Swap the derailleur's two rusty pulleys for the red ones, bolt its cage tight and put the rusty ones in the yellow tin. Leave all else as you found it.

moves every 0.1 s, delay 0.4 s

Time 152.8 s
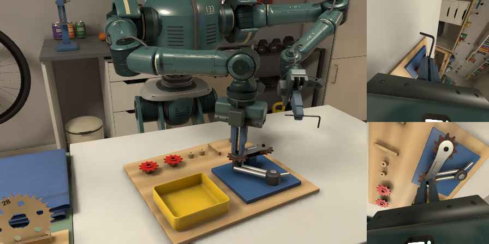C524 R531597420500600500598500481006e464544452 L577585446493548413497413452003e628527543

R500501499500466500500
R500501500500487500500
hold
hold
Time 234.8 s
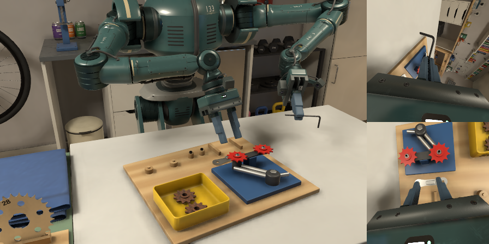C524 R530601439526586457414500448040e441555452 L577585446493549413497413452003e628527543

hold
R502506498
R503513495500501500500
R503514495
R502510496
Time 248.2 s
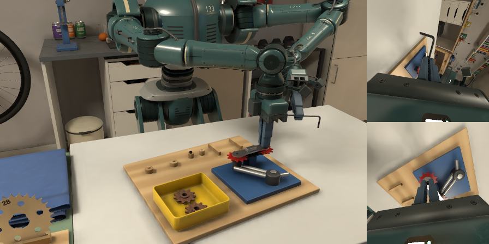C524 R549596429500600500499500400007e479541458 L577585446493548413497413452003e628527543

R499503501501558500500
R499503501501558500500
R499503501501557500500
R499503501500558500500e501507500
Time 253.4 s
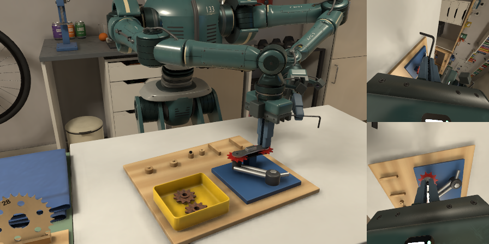C524 R549597429500600500532500405007e479541457 L577585446493549413497413452003e628527543

R499500501500559500500
R499500501501559500500
R499500502501559500500
R499500502500559500500
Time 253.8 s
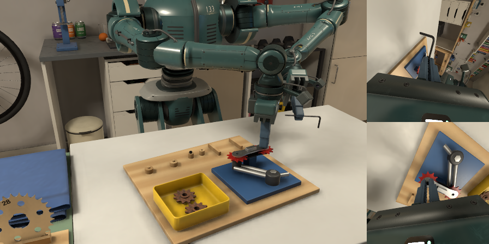C524 R549597429501600499445500417007e479542457 L577585446493549413497413452003e628527543

R500500502500559500500
R500500502501559500500
R500500502501558500500
R500500502501559500500
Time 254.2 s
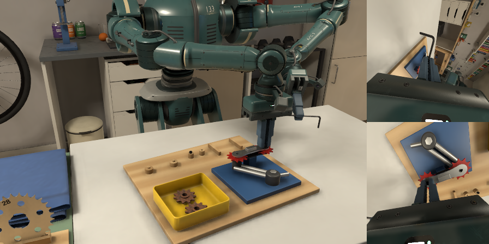C524 R549597429500600499400500491007e479542457 L577585446493549413497413452003e628527543

R500500501500560500500
R501500501500559500500
R501500501500554499500
R501500501500535499500
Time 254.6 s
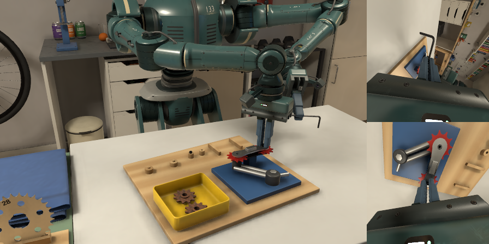C524 R549597429500600499431500572007e479543458 L577585446493549413497413452003e628527543

hold
R501500501500502500500
hold
hold
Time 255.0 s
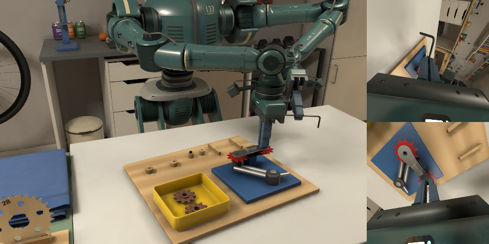C524 R549597429500600499506501600007e479544458 L576585446493549413497413452003e628527543

R501500501500474500510
R501500501501449500507
R500500500501441500500
R499500499500441500500
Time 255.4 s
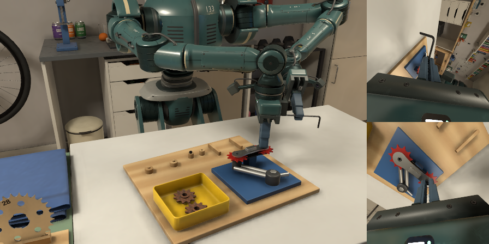C524 R549597429500600499511501599007e479544458 L576585446493549413497413452003e628527543

R499500499500441500500
R500499500500440500500
R500499500500441500500
R500500499500440500500
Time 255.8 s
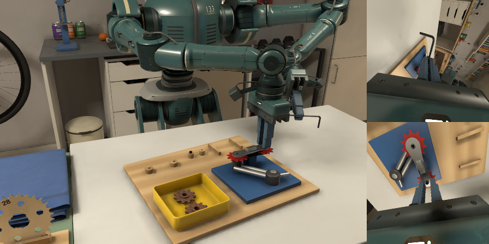C524 R549597429500600500444500583014e479543458 L577585446493548413497413452003e628527543

R500501500500441500500
R500500500500440500500
R500500500500441500500
R500500500500441500500
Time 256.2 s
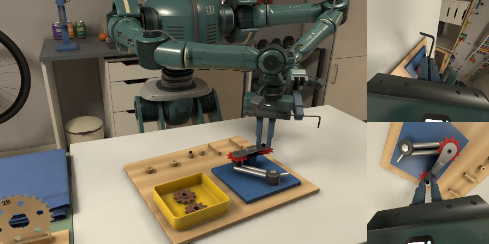C524 R549597429500600500400500508014e479542458 L577585446493548413497413452003e628527543

R500500500500441500500
R500500500500441500500
R500500500500440500500
R500500500500441500500
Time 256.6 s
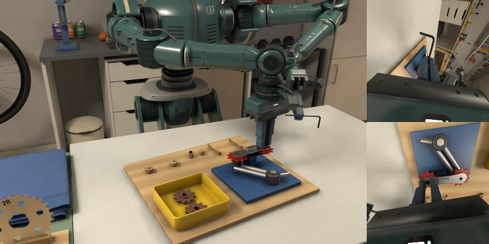C524 R549597429500600500432500427014e479541457 L577585446493548413497413452003e628527543

R500500500500441500500
R500500500500440500500
R500500500500441501500
R500500500500440501500
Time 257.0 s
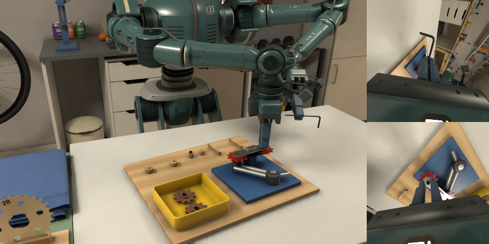C524 R549597429500600500514499401014e479540457 L577585446493548413497413452003e628527543

R500500500501440500500
R500500500501441500500
R500500500500441500500
R500500500500449500486
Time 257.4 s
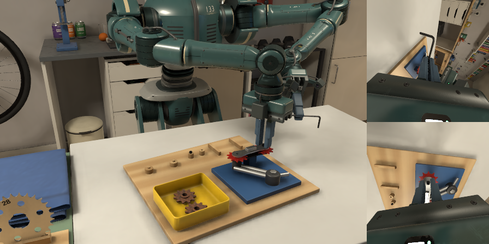C524 R549597429500600499587500450014e479540457 L577585446493548413497413452003e628527543

R500500500500490500500
R500500500500535500500
R500500500500556500500
R500500500500559500500
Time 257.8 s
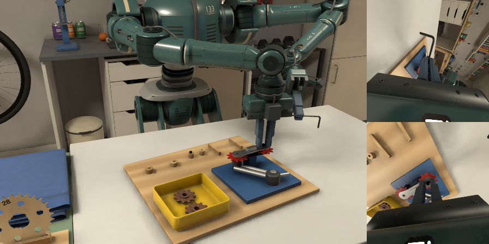C524 R549597429500600500594500535014e479540457 L577585446493548413497413452003e628527543

R500500500500560500500e499506501
R500500500500560500500
R499500500500559500500
R499500500500560500500
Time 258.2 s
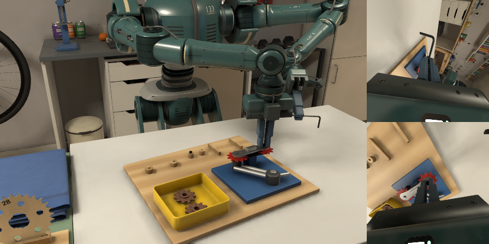C524 R549597429500600500599500488007e479540457 L577585446493548413497413452003e628527543

R499500500500559500500
R499500500500559500500
R499500501500560500500
R499500501500559500500
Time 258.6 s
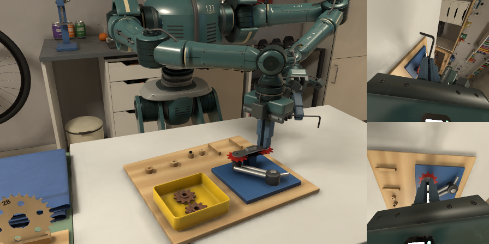C524 R549597429500600500551500414007e479541457 L577585446493548413497413452003e628527542

R499500501500559500500
R499500501500560501500
R499500501501559500500
R499500501501559500500
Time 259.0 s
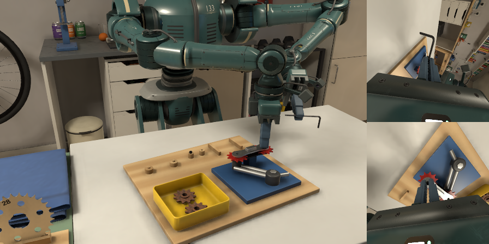C524 R549597429501600500465500406007e479542457 L577585446493549413497413452003e628527542

R499500501500559500500
R500500502500560500500
R500500502501560500500
R500500501501559500500
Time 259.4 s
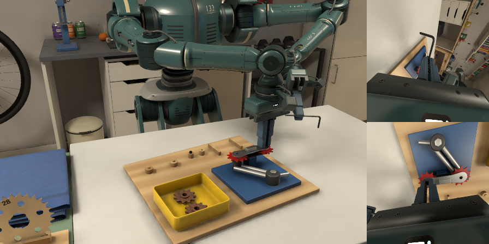C524 R549597429500600500405500469007e479542458 L577585446493549413497413452003e628527542

R500500501500560500500
R500500501500559500500
R500500501500559500500
R501500501500556500500
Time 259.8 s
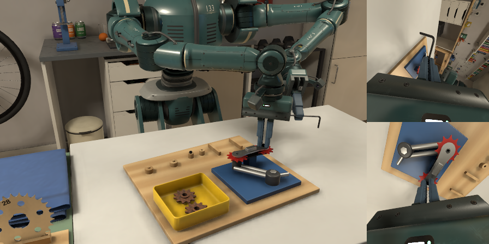C524 R549597429500600500417500555006e479543458 L577585446493549413497413452003e628527542

R501500501500534499500
R501500501500511499500
hold
hold
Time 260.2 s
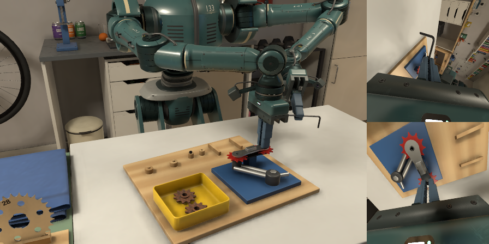C524 R549597429499600500491500600006e480544458 L577585446493549413497413452003e628527542

R501500501500475500510
R501500501500450500507
R500500499500441500500
R499500499500440500500
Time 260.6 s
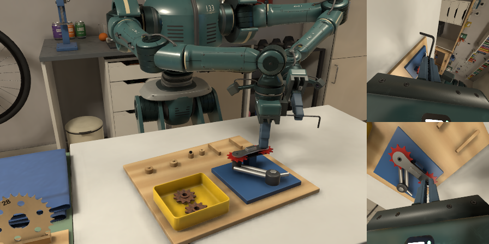C524 R549597429500600500511500599006e479544458 L577585446493549413497413452003e628527542

R499500500500441500500
R500500500500441500500
R500500500500440501500
R500499500500440500500
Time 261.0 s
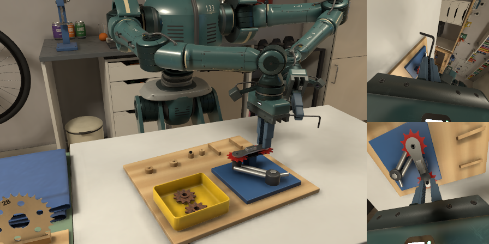C524 R549597429500600500444500583013e479543458 L577585446493548413497413452003e628527542

R500499500500441500500
R500500499500441500500
R500500500500440500500
R500500500500441500500
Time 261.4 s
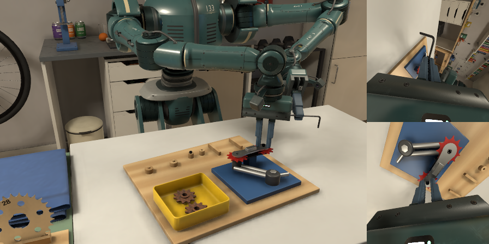C524 R549597429500600500400500507013e479542457 L577585446493548413497413452003e628527542

R500500500500440500500
R500500500500440500500
R500500500500441501500
R500500500500442501500
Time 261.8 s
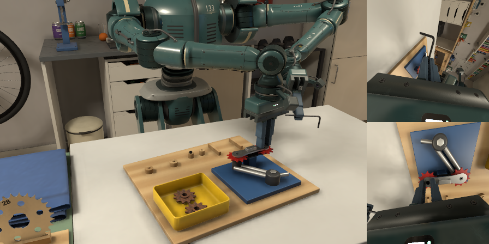C524 R549597429500600500440500420013e479541457 L577585446493548413497413452003e628527542

R500500500500440500500
R500500500500441500500
R500500500500440500500
R500500500501440500500
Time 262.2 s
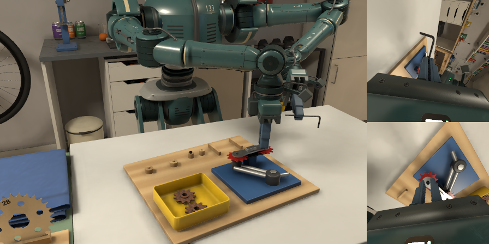C524 R549597429500600500526500403013e479540458 L577585446493548413497413452003e628527542

R500500499501440500500
R500500500500441500500
R500500500500441500500
R500500500500449500486
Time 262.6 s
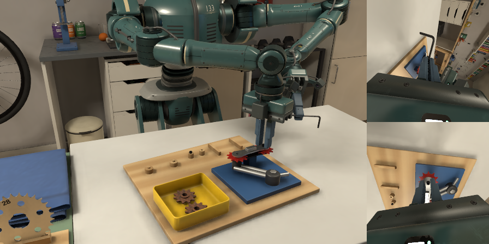C524 R549597429500600500587500450013e479540457 L577585446493548413497413452003e628527542

R500500500500490500500
R500500500500535500500
R500500500500556500500e501504500
R500500500500558500500
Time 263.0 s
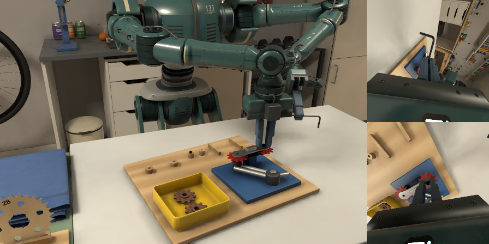C524 R549597429500600500594500535013e479539457 L577585446493548413497413452003e628527542

R500500500500559500500
R500500500500560500500
R500500500500560500500
R499500500500560500500
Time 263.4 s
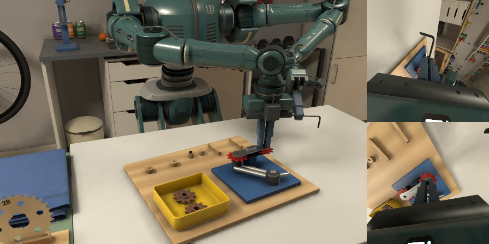C524 R549597429500600500599500487007e479540457 L577585446493549413497413452003e628527542

R499500500500559500500
R499500500500559500500
R499500501500559500500
R499500501500559500500
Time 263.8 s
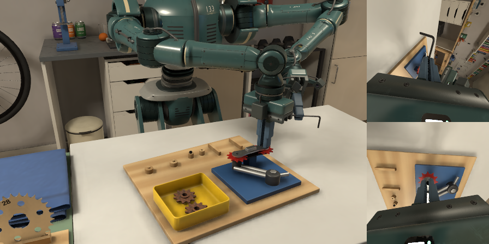C524 R549597429500600500551500414006e479541457 L577585446493548413497413452003e628527543

R499500501500559500500
R499500501500559500500
R500500501500560500500
R500500501501560500500
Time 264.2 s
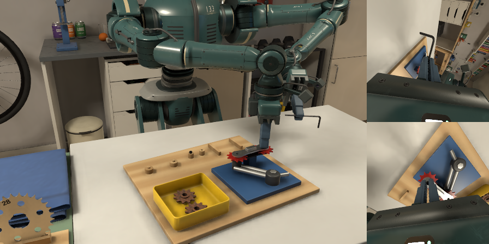C524 R549597429501600500465500406006e479541457 L577585446493549413497413452003e628527542

R500500501501560500500e502505501
R500500501500559500500
R500500501500559500500
R500500501500559500500
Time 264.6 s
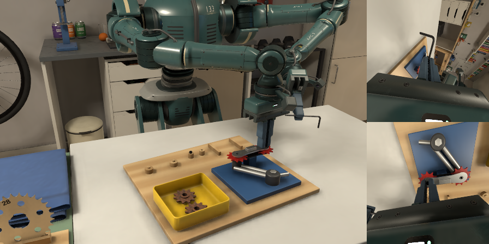C524 R549597429500600499405500469006e479542457 L577585446493549413497413452003e628527542

R500500501500560500500
R500500501500560500500
R500500501500559499500
R500500501500555499500
